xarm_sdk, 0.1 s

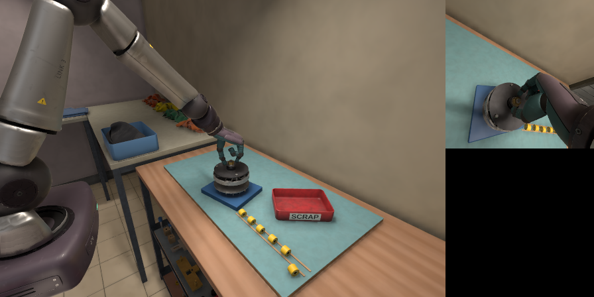R 568 181 144, 0 0 -100, 100 -9 0, 17, tips 15 24 125, 15 69 125, 6 44 74, -10 40 66, -21 39 60. Base. Camera 273 -457 502, 35 84 -41, 92 -40 -3
arm.set_servo_cartesian([568.1, 180.8, 143.8, 179.9, 0.0, 85.1])
arm.set_gripper_position(153)
arm.move_thumb(14.7, 24.3, 124.6)
arm.move_index(15.1, 69.4, 125.3)
arm.move_middle(6.2, 43.6, 74.5)
arm.move_ring(-9.7, 40.2, 66.4)
arm.move_little(-21.3, 39.0, 59.6)
base.move(0.0, 0.0, 0.0)

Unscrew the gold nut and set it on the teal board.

arm.set_servo_cartesian([568.2, 180.6, 143.6, 179.9, 0.0, 85.1])
arm.set_gripper_position(90)
arm.move_thumb(14.7, 30.3, 124.6)
arm.move_index(15.1, 65.4, 125.3)
arm.move_middle(6.2, 43.6, 74.6)
arm.move_ring(-9.8, 40.2, 65.9)
arm.move_little(-21.4, 39.0, 59.3)
base.move(-0.1, -0.1, 0.0)
